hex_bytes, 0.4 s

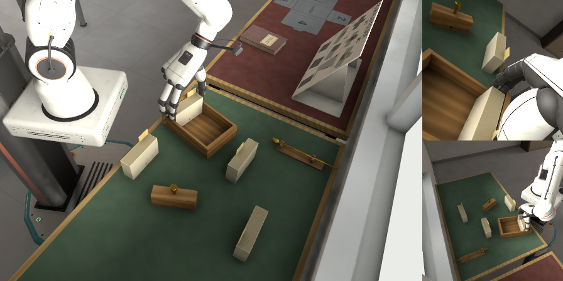R -36 723 721, 0 100 1, -69 0 -72, 125, tips 22 -6 176, 34 140 178, 9 140 178, -15 61 79, -31 60 72. Base. Camera 1567, 5 79 61, 100 -7 0

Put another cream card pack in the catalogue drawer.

96D81364F8838E37B70007FF7A77F380184A80080184480280B7CB8628027D2868800800800
